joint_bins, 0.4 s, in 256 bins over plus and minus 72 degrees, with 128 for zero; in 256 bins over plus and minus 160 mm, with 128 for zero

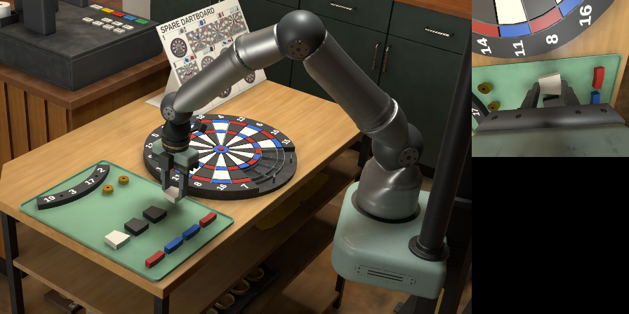R joints -31 39 -29 104 27 43 98, 549 83 52, 0 0 -100, -94 34 0, 42. Torso joints 489. Base. Camera 76 1518 1029, 19 -84 -50, -96 -26 7

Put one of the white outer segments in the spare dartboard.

131 114 121 146 125 125 126 75 128 128 128 128
